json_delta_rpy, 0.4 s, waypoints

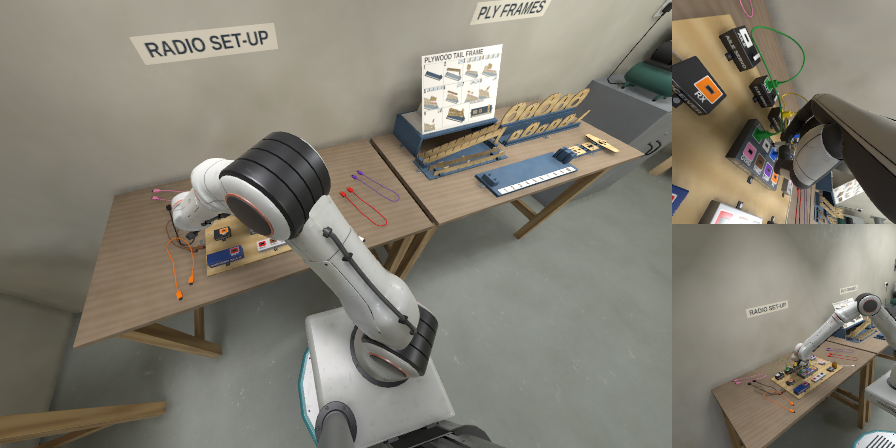R 595 274 64, 8 -59 -80, 100 8 5, 0, tips 24 56 154, 26 78 156, 9 64 89, -14 62 80, -31 59 72. Base. Camera 12 140 714, 57 -15 -81, -25 -97 0

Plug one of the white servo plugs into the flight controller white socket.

{"arm": {"position": {"x": -0.1, "y": -0.5, "z": -2.0}, "rotation": {"roll": -1.0, "pitch": -0.7, "yaw": 0.3}, "thumb": {"thumb_x": 4.1, "thumb_y": 21.4, "thumb_z": -12.1}, "index": {"index_x": 4.5, "index_y": -20.8, "index_z": -13.2}, "middle": {"middle_x": 0.0, "middle_y": -0.5, "middle_z": 0.6}, "ring": {"ring_x": -0.4, "ring_y": -0.3, "ring_z": 0.1}, "little": {"little_x": 0.6, "little_y": -0.2, "little_z": 0.6}}, "base": {"forward": 0.4, "left": -0.2, "turn_left": 0.0}}
